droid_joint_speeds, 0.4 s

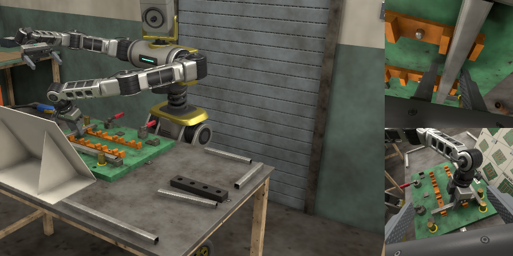R joints 101 73 -90 86 -25 82 -74, 437 -270 304, 2 91 -42, 100 -2 0, 110. L joints 84 -12 -98 44 -67 91 66, 422 -99 47, -42 -7 -91, 18 -98 0, 34. Torso joints 363. Base. Camera 1321 1393 726, -68 -63 -36, -69 73 2

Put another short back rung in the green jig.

[0.00, 0.00, 0.00, 0.00, 0.00, 0.00, 0.01, 0.00, 0.23, 0.31, 0.03, 0.52, 0.03, -0.01, 0.07, 0.67, -0.001, 0.000, 0.000, 0.000]
